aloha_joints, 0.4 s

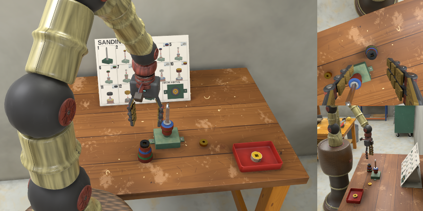R joints 13 3 34 104 -1 38 -10, 491 -108 990, 0 -1 -100, 4 100 -1, 80. Torso joints 260. Camera -368 -258 1783, 76 10 -64, 13 -99 1
[0.228, 0.058, 0.594, 1.820, -0.011, 0.667, -0.178, 0.60, 0.260]

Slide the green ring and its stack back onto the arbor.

[0.225, 0.120, 0.667, 1.826, 0.000, 0.524, -0.192, 0.60, 0.260]
